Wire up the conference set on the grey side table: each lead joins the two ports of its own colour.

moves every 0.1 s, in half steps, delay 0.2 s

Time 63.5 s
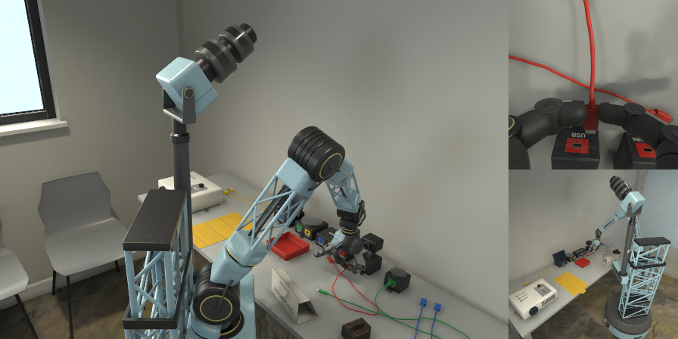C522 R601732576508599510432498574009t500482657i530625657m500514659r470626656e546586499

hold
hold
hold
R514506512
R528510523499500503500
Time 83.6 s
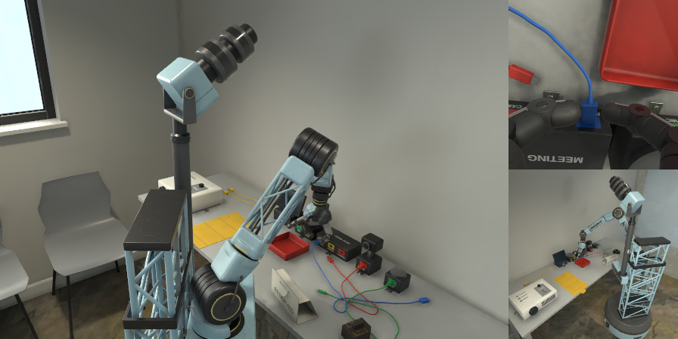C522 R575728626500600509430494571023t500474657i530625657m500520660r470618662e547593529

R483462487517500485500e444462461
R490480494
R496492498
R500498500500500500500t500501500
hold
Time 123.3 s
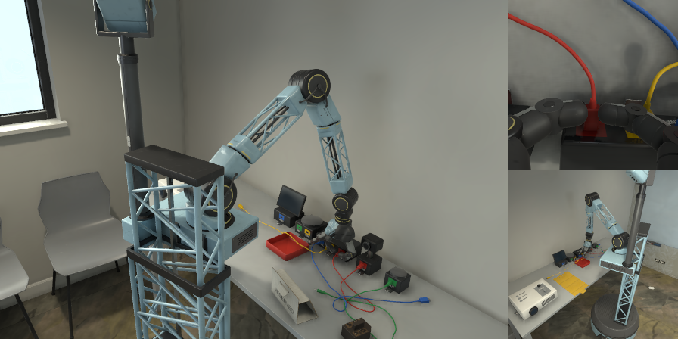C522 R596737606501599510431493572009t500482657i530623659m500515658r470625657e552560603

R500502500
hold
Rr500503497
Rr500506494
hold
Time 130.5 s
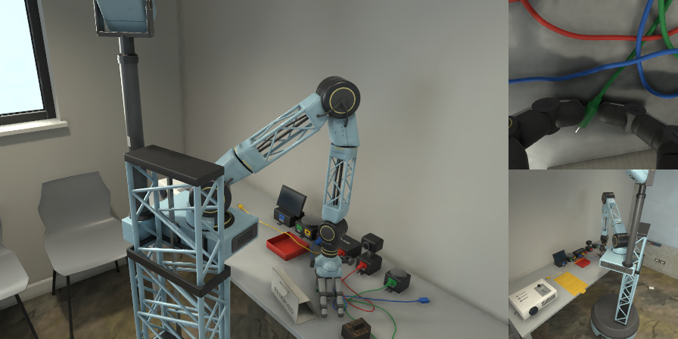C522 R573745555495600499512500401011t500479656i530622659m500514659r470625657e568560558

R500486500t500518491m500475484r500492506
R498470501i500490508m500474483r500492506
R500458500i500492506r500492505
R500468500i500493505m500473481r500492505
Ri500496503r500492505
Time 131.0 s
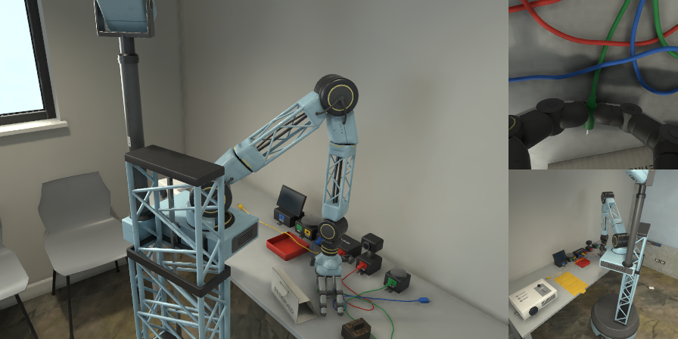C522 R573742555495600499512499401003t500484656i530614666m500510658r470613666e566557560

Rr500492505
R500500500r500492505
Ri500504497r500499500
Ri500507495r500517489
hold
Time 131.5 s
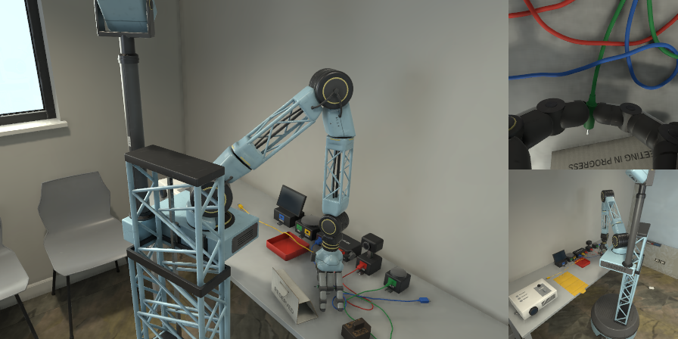C522 R573738555495600499512500401003t500484656i530608670m500510658r470602673e563554562

Ri500507495r500518487
Ri500507494r500511491
Ri500507494
Ri500507494r500507494
hold
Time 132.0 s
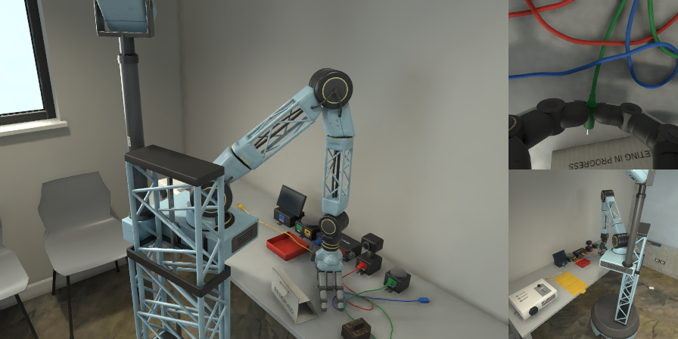C522 R573738555495600499512500401003t500484656i530615665m500510658r470619662e563554562

hold
hold
R500480500
R499458505
R494442517
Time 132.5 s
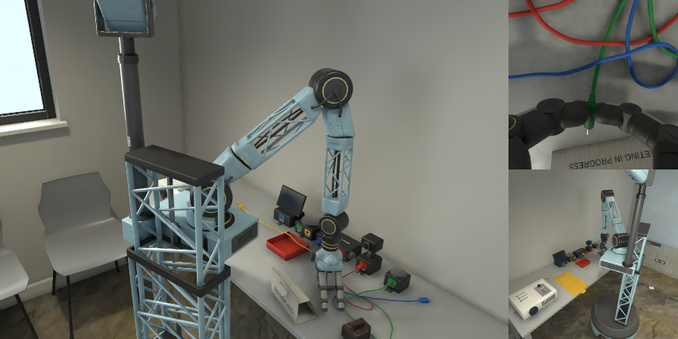C522 R573738555495600499512500401003t500484656i530619662m500510658r470625657e563554562

R485444534
R479458559
R471476580
R466488599
R462494609
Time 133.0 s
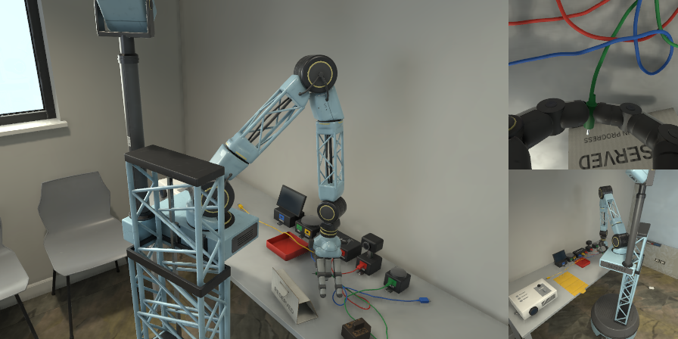C522 R570726561495600499512500401003t500484656i530620662m500510658r470625657e550544573

R460496612501502502500
R461498610501506502500
R467498594503524501500
R473498576503544501500
R480500561504556502500
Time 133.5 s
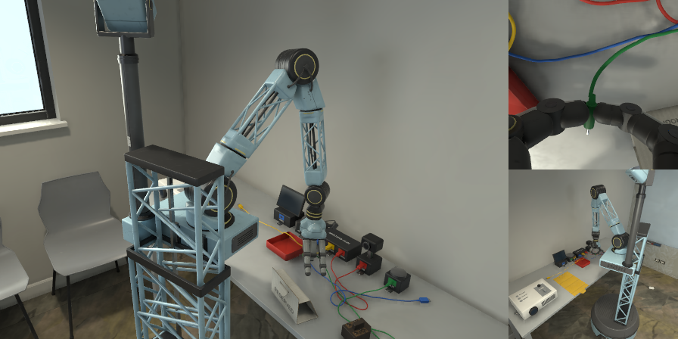C522 R561724588494600499510500400003t500484656i530620662m500510658r470625657e538542594

R482500552502558503500
R482500548502558503500
R483500545502556503500
R485500541502556503500
R489500539503556505500
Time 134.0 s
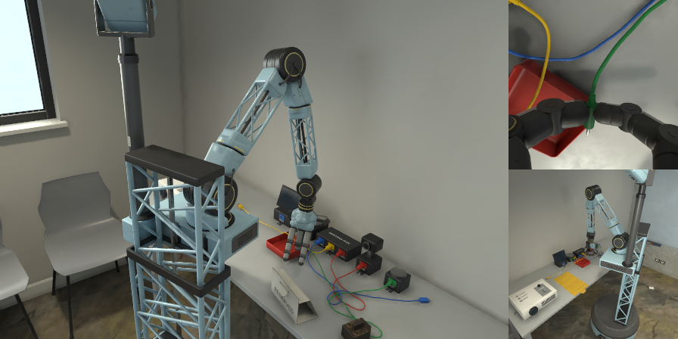C522 R555724604493600503465500406003t500484656i530620661m500510658r470625657e529543606

R487498540501556506500
R488498538501556506500
R488500538501556506500
R487500536501556506500
R488500535500556507500
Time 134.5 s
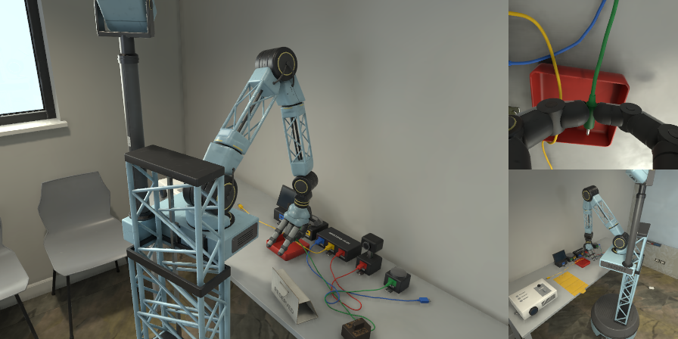C522 R551724615492599508424499435003t500484656i530620661m500510658r470625657e523544613

R486500539500556507500
R486500539501556509500
R487500536501556509500
R487500536501556509500
R486500539499556510500
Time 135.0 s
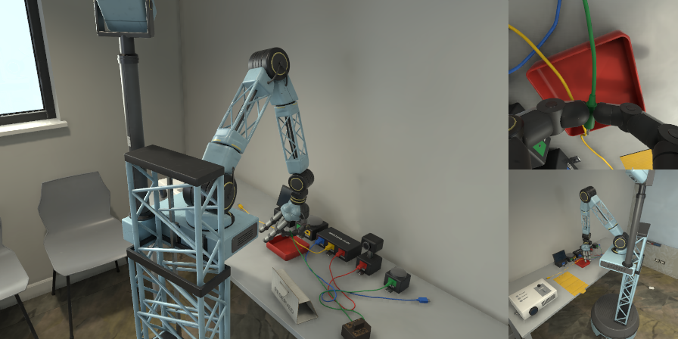C522 R547724624491599512402493481003t500484656i530620661m500510658r470625657e517546620

R487500540499556510500
R486500543500556512500
R484500544500556512500
R485500546500556512500
R486504543499550510500
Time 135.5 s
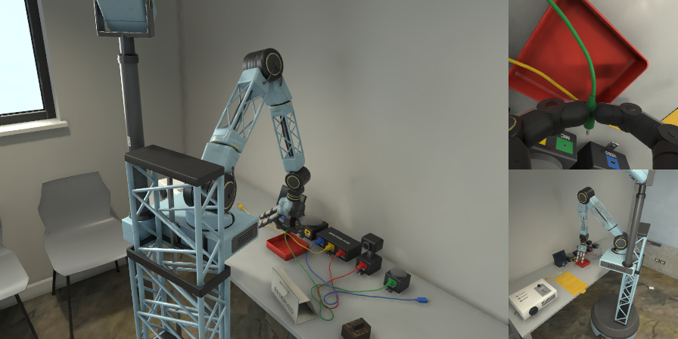C522 R544725634490598516406485531003t500484656i530620661m500510658r470625657e512547624

R491508540501542509500
R508520537501534509500
R527530537500530507500
R537534534500518504500
R534528529
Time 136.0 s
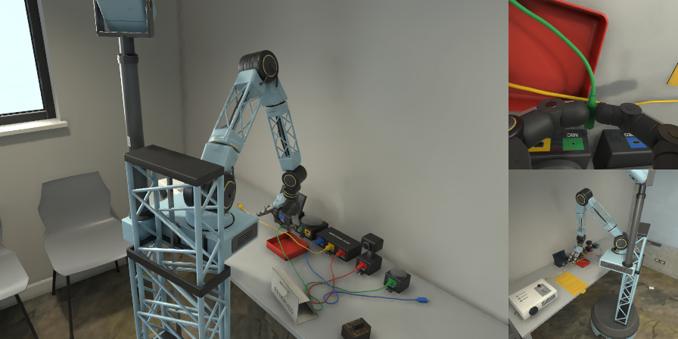C522 R542727645489597520428478566003t500484656i530620661m500510658r470625657e509550629

R521516515
hold
hold
R499498498500502500500
hold
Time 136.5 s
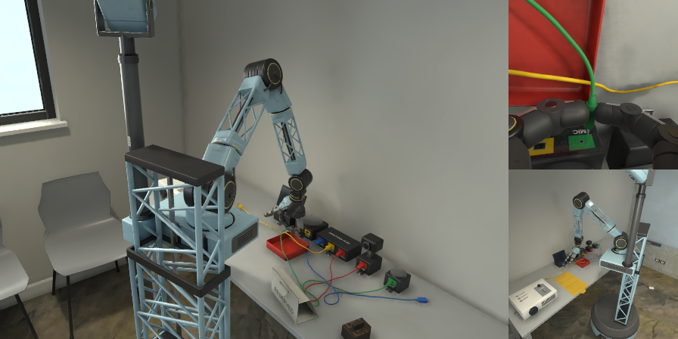C522 R548732651488597521434477572003t500484656i530620661m500510658r470625657e513557634

R500500500
hold
hold
R511506507501500502500
R522514513503500505500
R528520516503500505500
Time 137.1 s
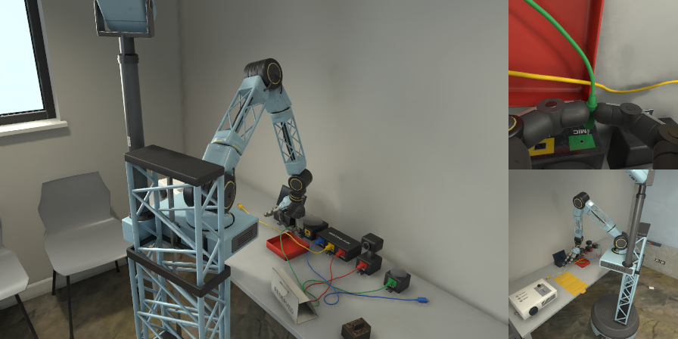C522 R548732651488597521435477572003t500484656i530620661m500510658r470625657e512557634

R525520515503500505500
R516514511
R512508509
R509504507502500499500
R506502506
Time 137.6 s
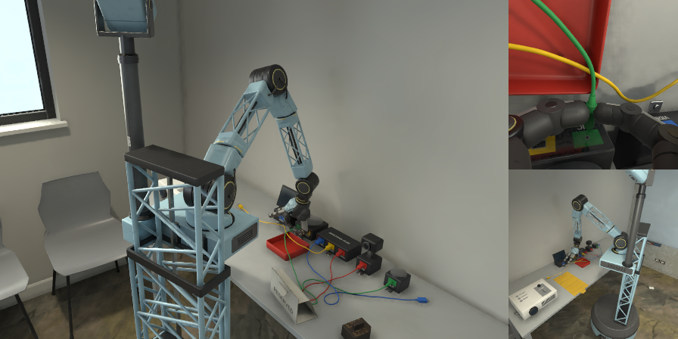C522 R553737655484596522436473572003t500484656i530620661m500510658r470625657e518563637

R507500508
R509500507
hold
hold
hold
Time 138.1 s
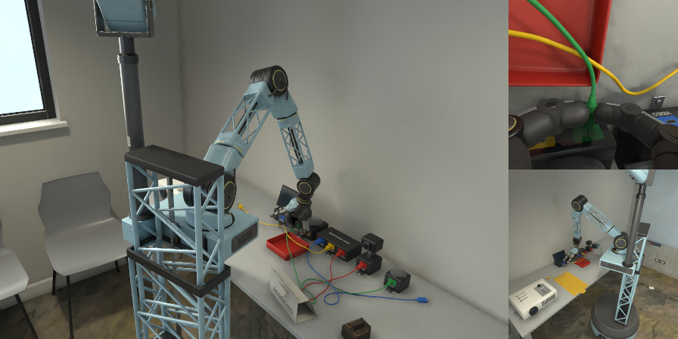C522 R555737656485596523436473572003t500484656i530620661m500510658r470625657e518564637

R505500504
R510500508
R513500511
R512500509
R513500511
R517500513
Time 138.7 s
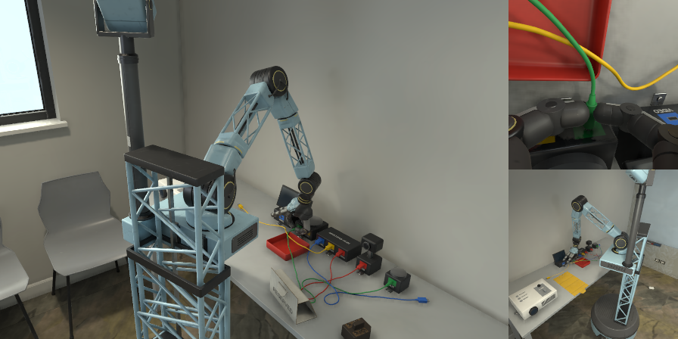C522 R556737657485596523436473572003t500484656i530620661m500510658r470625657e519565638

R518500515
R517500513
hold
hold
R510498508
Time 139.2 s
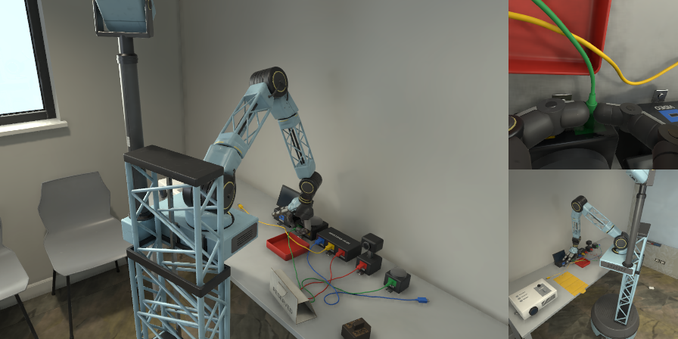C522 R557737658485596523436473572003t500484656i530620661m500510658r470625657e519565638

R505498504
R504500502
hold
hold
R500500500
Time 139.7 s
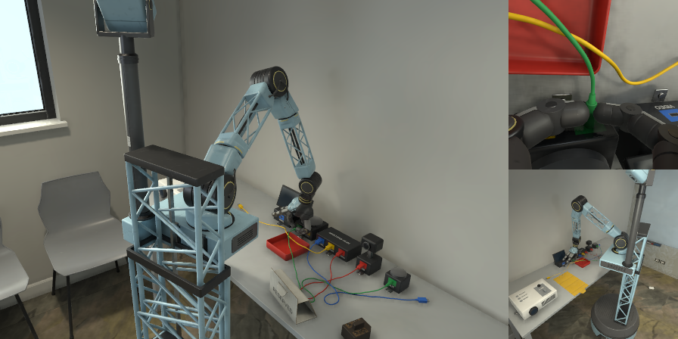C522 R557737658485596523436473572003t500484656i530620661m500510658r470625657e519565638

R499500498
R496500498
hold
hold
R500498500t500509495i500503497m500485491r500501499
R501498502t500500501i500501500m500499500r500501500
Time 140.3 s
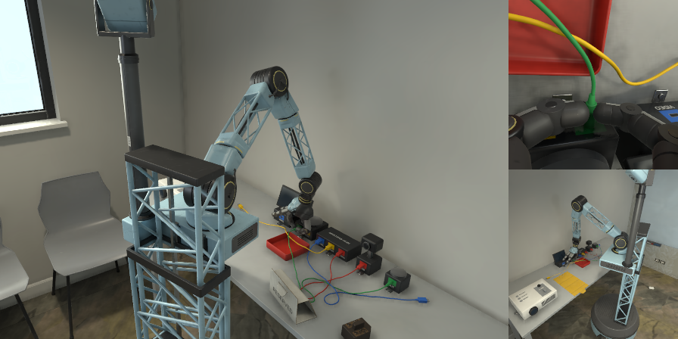C522 R557737658485596523436473572003t500484656i530620661m500510658r470625657e519565638

R501496502t500499500m500500501
R500494500m500501500
R495480496t500499499
R490464494500498500500t500499499i500499501m500501499
R483448499502494496500t500495499m500505500
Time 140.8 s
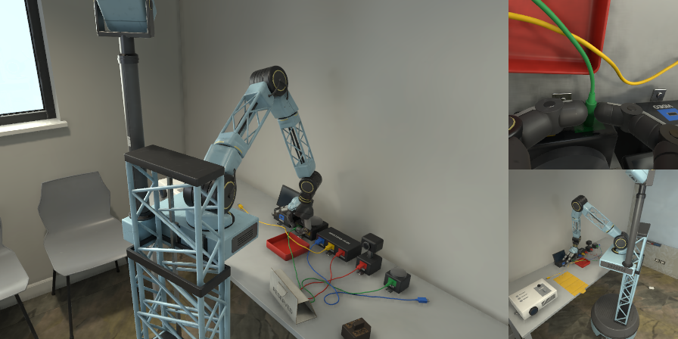C522 R557736658485596523436473572006t500482657i530620661m500511659r470625657e518564637

R477448504504488491500t500492500i500502498m500511500
R467462522505484485500t500492501i500504497m500512501
R455480538507482480500t500495501
R453494547509482476500t500498501i500503497
R455498541509482476500
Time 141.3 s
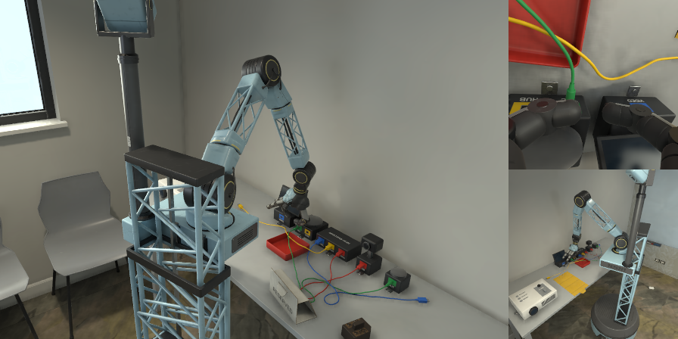C522 R551725660490596525428475565023t500475657i530622659m500521659r470625657e511554632

R459498536507482477500i500501499
R461498537507480477500
R461498537507480477500e432502527
R462498534507480480500e432506527
R464498533505480481500e428510527
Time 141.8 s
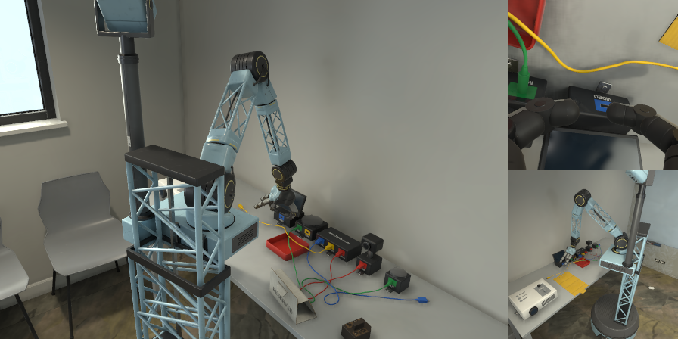C522 R541725671505595532414488550027t500473657i530625657m500524660r470625657e500550633

R461500537505478481500e413516533
R451500550504470479500e396522536
R437500566503460477500e392524534
R427498576500452484500e433512517
R425500577495448496500e495498499
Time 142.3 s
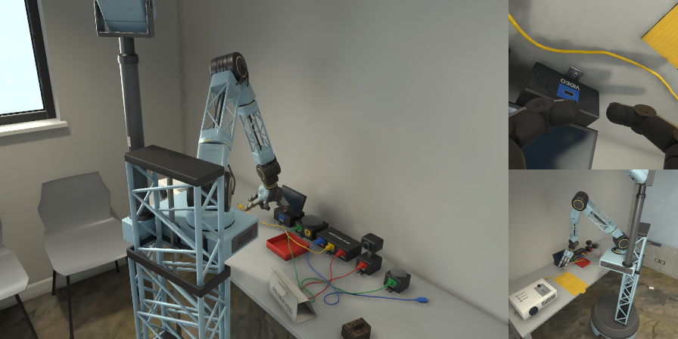C522 R530724681513592538404502529027t500473658i530625657m500524660r470625657e480553640

R436500568494454506500
R449500556493462509500
R455498550496468509500
R452498556497466511500e539506503
R440500568498462513500e509520518
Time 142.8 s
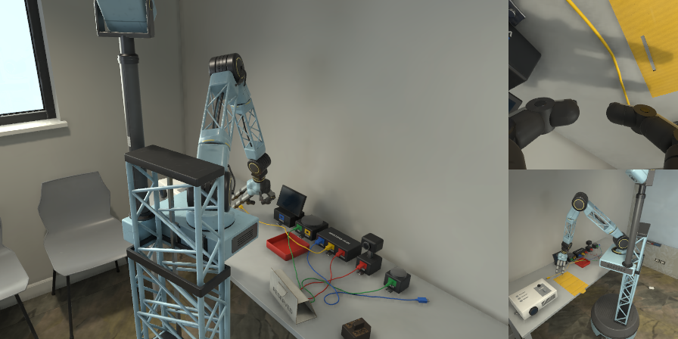C522 R513725698499593537401503490027t500474658i530625657m500524660r470625657e478554641

R428506575498464513500
R427514574500472507500
R440518564501482502500
R460526542
R478526522501498502500
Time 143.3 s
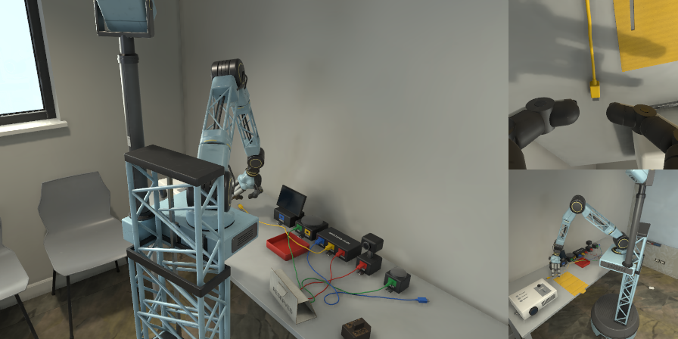C522 R496726715482593532407496462027t500474658i530625657m500524660r470625657e479559645

R493516509501500502500
hold
hold
hold
R501512502
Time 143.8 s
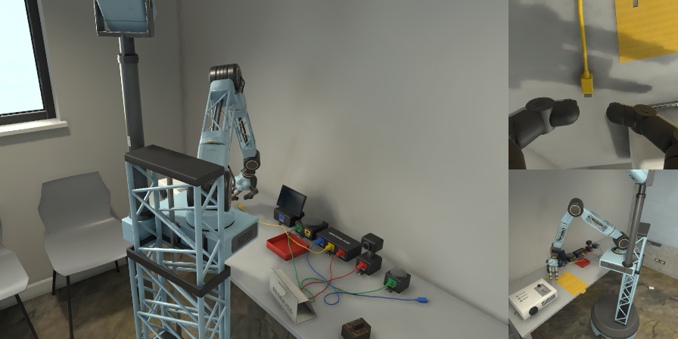C522 R492730720481593532408495460027t500474658i530625657m500524660r470625657e477564649

R501526506502502499500
R502542511
R503544512502502499500
R502542508
R502534508
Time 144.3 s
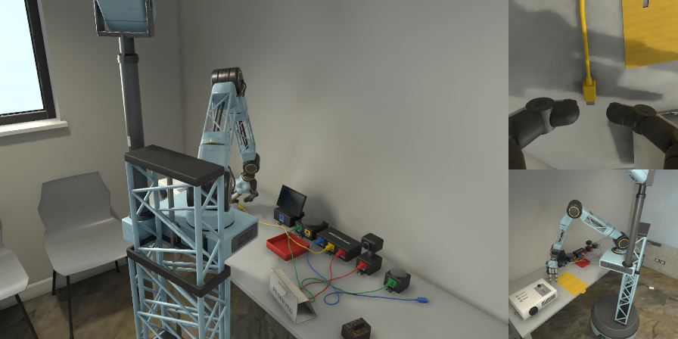C522 R492736722482593533408496461027t500474658i530625657m500524660r470625657e478568651

R503530505
R501524502
R499514498
hold
Rt500500501
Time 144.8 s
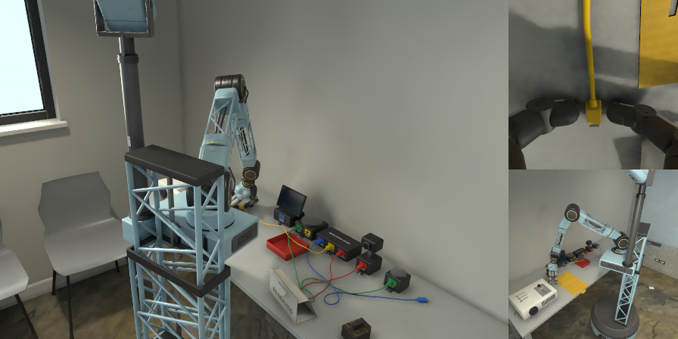C522 R493744723482593533408496462027t500474657i530625656m500524660r470625657e481575656

hold
R500504500t500501501m500499500
Rt500504501m500496501
R500506500t500504501
Rt500504501m500495500
R497504499t500503501m500495500
Rm500495500
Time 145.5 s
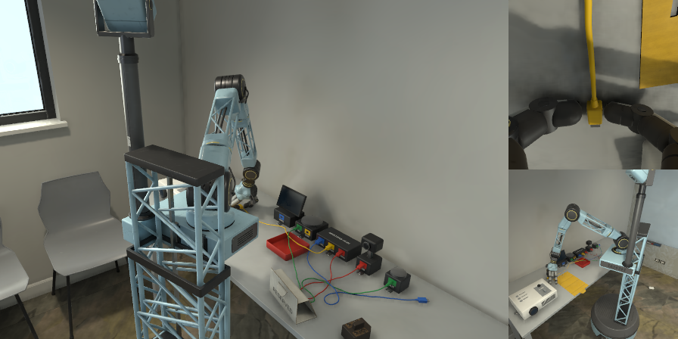C522 R493744723482593533408496462020t500477657i530626656m500521660r470625657e481575656

R497506499t500503501m500495500
Rm500495500
R497504499t500501499i500498502m500494497r500499501
R497506499t500509495i500493506m500483489r500496503
Rt500516490i500493506m500473480r500492507
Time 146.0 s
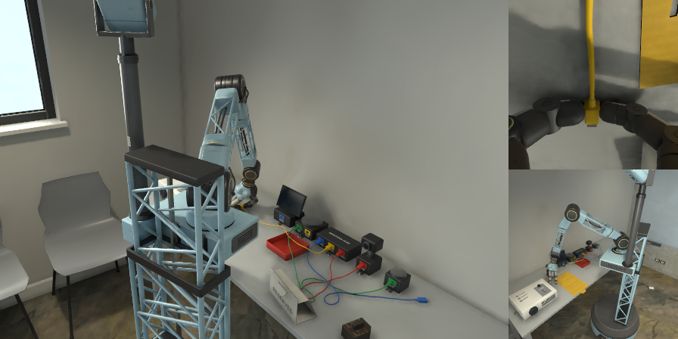C522 R493744723482593533408496462013t500480657i530626656m500516661r470625657e481575656

Rt500518489m500471479r500492506
Rt500519490i500493506m500471480r500492506
Ri500493506r500492506
Rm500470480r500492505
Ri500503497r500508494
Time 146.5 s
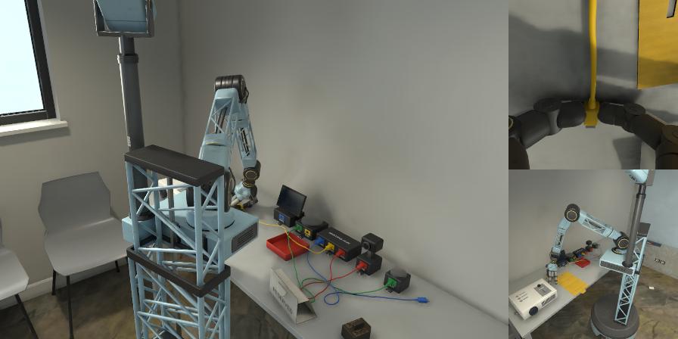C522 R493745723481593533408495462009t500481656i530624657m500514659r470615665e481575656

Ri500505495r500514488
Ri500507493
Ri500506494
Ri500501499
Ri500497503
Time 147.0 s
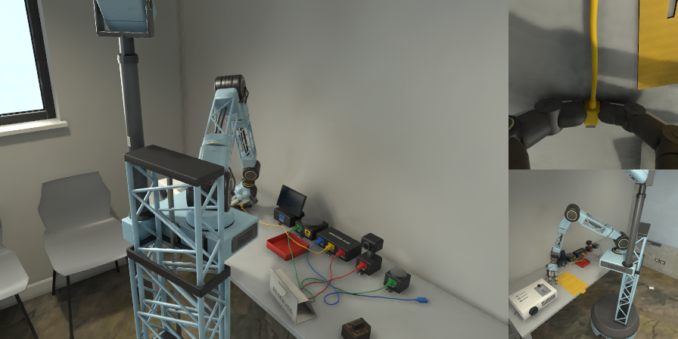C522 R493745723482593533408496462009t500481656i530629653m500514659r470624657e481575656

Ri500496504
hold
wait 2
R501480502
R502454499
R503424493502502499500
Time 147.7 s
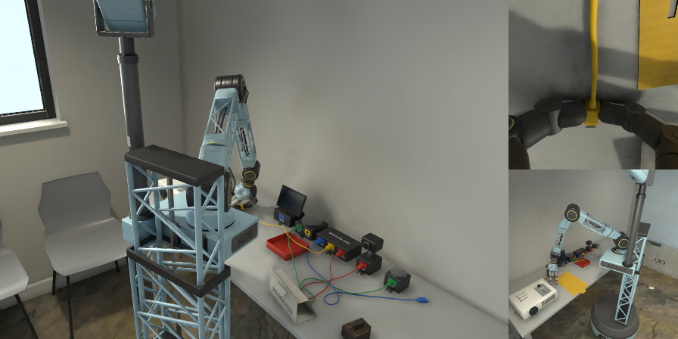C522 R493745723483593534408496462009t500481656i530628654m500514659r470626655e481575656

R507416484502502496500
R516430472502502492500
R524454458504502491500
R529476443504502488500e500462469
R536488435505502485500e470474481
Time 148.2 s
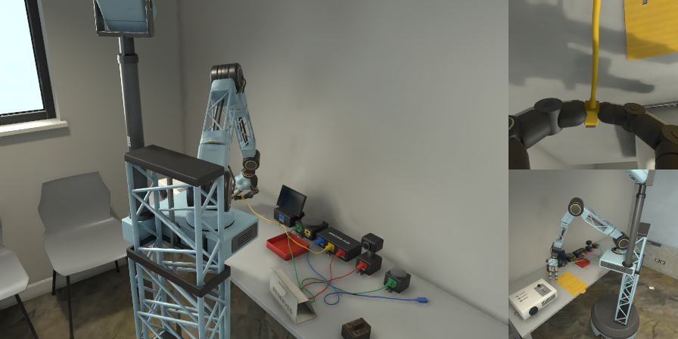C522 R494728720485592535407500463009t500481656i530627655m500514660r470626655e478562647

R537494429504504484500e441484491
R539496425505504481500e425492496
R545496420504506479500
R550498412503508477500e426504500
R551500407500512481500e437510503
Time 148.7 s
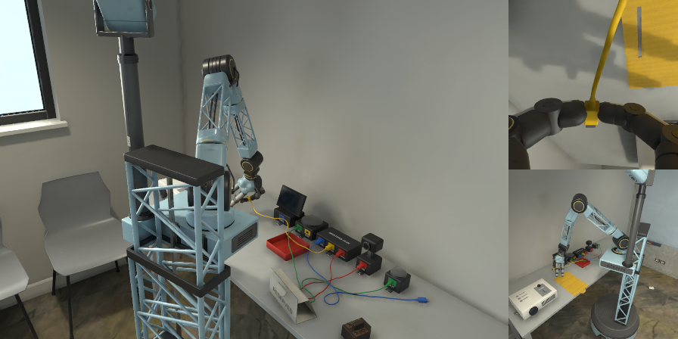C522 R504725704498592540407513465009t500481656i530627655m500514660r470626655e469555643

R555502404499520491500e465508504
R554500407501532502500e501502502
R552502411501540509500e533492497
R549502415501544513500
R547502418501546518500
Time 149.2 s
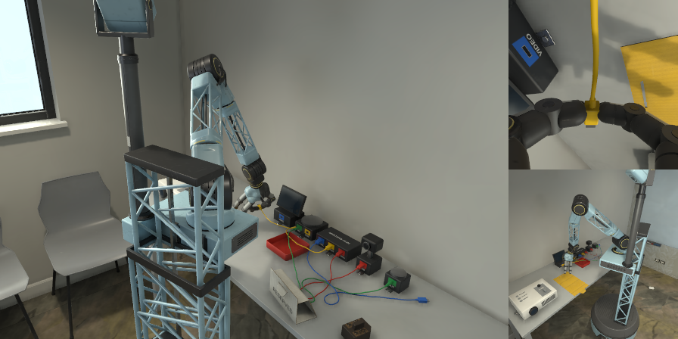C522 R517724681513591540405523479009t500481656i530627655m500514660r470626655e459556643

R546500421501548521500
R547498423501550521500
R544500422501550521500
R546500421502550520500
R547502418503550517500
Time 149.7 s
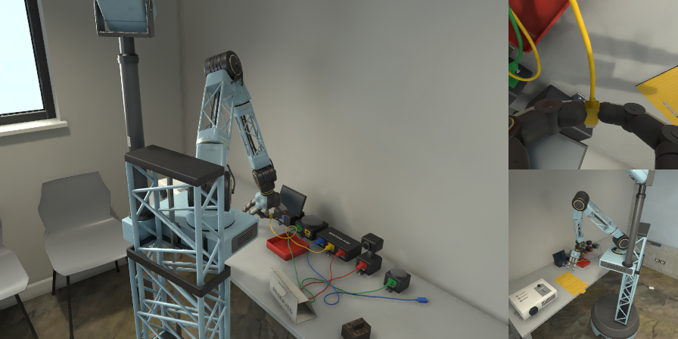C522 R530724660515592535402508520009t500481656i530627655m500514660r470626655e477552639

R548500420504548511500
R545502420504544507500
R541504429505536504500
R535508442505528501500
R537518476504520500500
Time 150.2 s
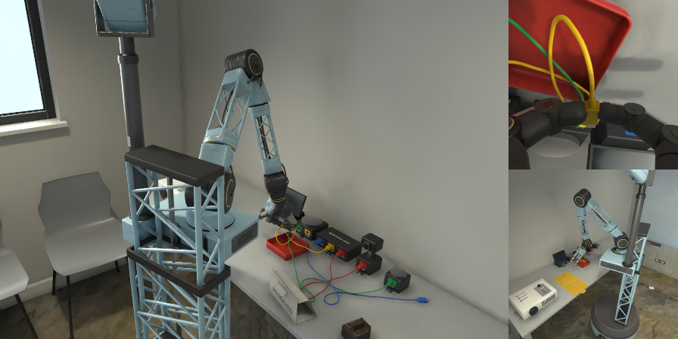C522 R542724640518593532420495559009t500481656i530627655m500514660r470626655e495550634

R539530507502514499500
R540534525
R537528527
R522516517500500500500
R509506507
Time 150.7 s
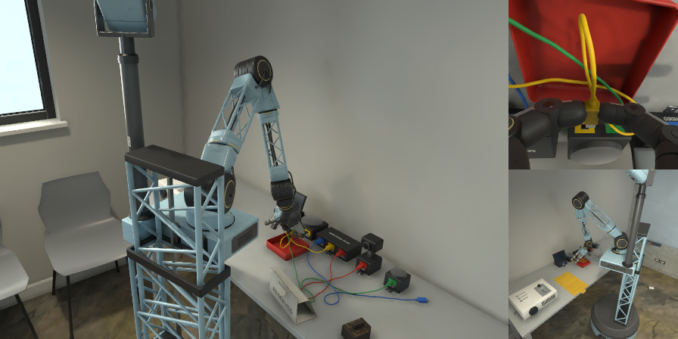C522 R552730635523592531431493572009t500481656i530627655m500514660r470626655e504557637

hold
hold
R500500500
R501500502
R510504508
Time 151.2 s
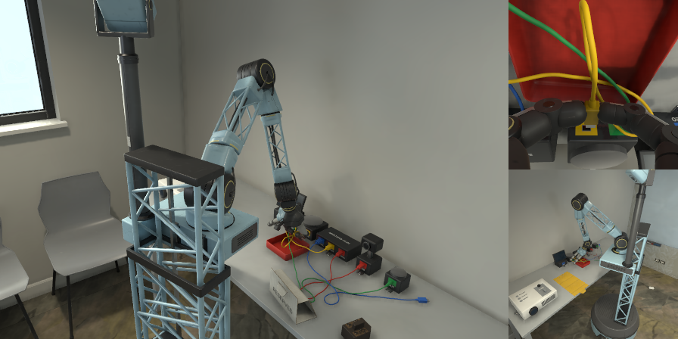C522 R554732637522592531431493572009t500481656i530627655m500514660r470626655e506559638

R521506515
R528510520502502499500
R529512522501502497500
R526516520
R523520519
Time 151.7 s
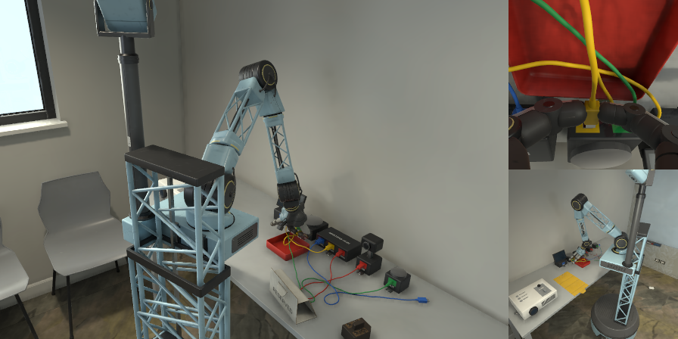C522 R559734640523592531432492573009t500481656i530627655m500514660r470626655e508560639

R516516511
R510510508e503514510
R506504506e499508505
R506502506e499504503
R509500507e502500499
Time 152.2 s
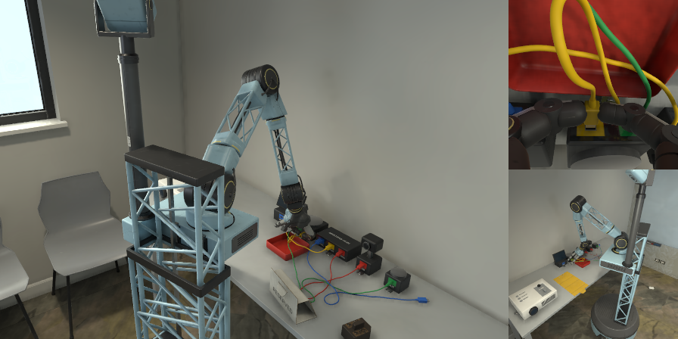C522 R563737644524592531432493573009t500481656i530627655m500514660r470626655e510564641

R509500507
R508500505
hold
R504500502
hold
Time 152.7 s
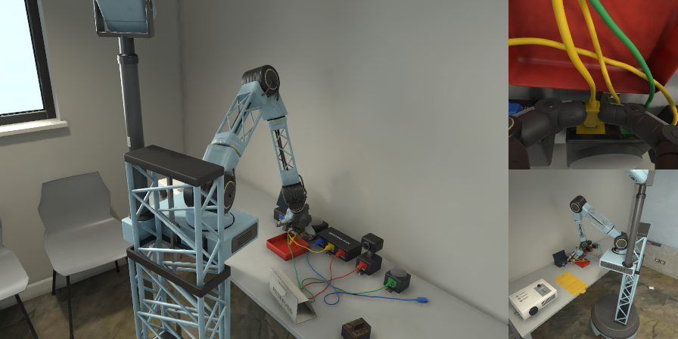C522 R564737645524592531432493573009t500481656i530627655m500514660r470626655e511565641

hold
R508500505
R512500509
R516500511
R516500511
R517500513
R521502515
R524502516
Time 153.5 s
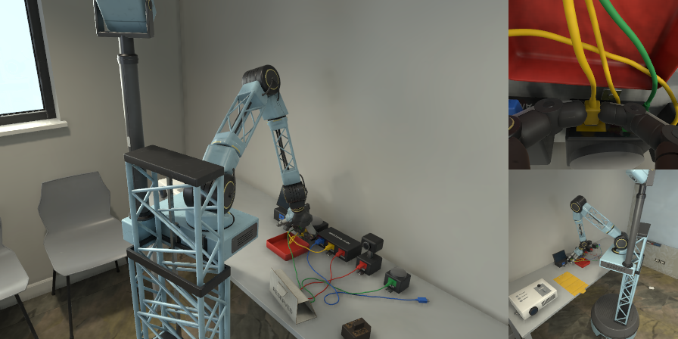C522 R565737646524592531432493573009t500482656i530627655m500514660r470626655e511564641

R524502516
R525502518
hold
R515502510i500499501r500497503
R505502501r500494506
